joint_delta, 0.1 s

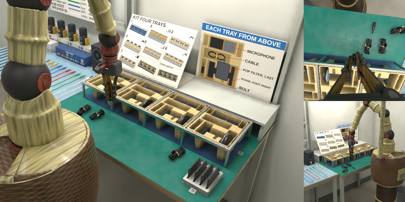R joints -16 16 33 108 1 23 6, 479 127 126, 1 1 -100, -16 99 0, 11. Torso joints 285. Base. Camera -349 -710 825, 69 50 -52, 61 -79 4

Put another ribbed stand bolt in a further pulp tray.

R501550469423497558552489 B500500500
